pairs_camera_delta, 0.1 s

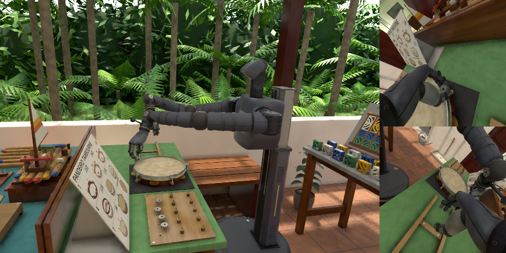R -220 36 1577, -4 96 26, 36 26 -89, 38, tips 15 20 124, 24 73 125, 6 73 125, -10 40 66, -22 39 59. L -286 155 1329, -4 97 26, 45 -21 87, 15, tips 15 -32 124, 24 -61 125, 6 -64 124, -10 -43 56, -22 -42 51. Base. Camera 581, 4 -96 -26

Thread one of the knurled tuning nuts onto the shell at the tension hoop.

R: position x=+0 y=+0 z=+0 grip=-1 thumb thumb_x=+0 thumb_y=+0 thumb_z=+0 index index_x=+0 index_y=-1 index_z=+0 middle middle_x=+0 middle_y=+0 middle_z=+0 ring ring_x=+0 ring_y=+0 ring_z=+0 little little_x=+0 little_y=+0 little_z=+0 | L: position x=+0 y=-1 z=-1 rotation rx=+0.0 ry=+0.0 rz=+0.1 grip=-15 thumb thumb_x=+0 thumb_y=-9 thumb_z=-3 index index_x=-1 index_y=+3 index_z=-1 middle middle_x=+0 middle_y=+6 middle_z=-2 ring ring_x=+0 ring_y=+0 ring_z=+0 little little_x=+0 little_y=+0 little_z=+0 | base forward=+0 left=+0 turn_left=+0.0
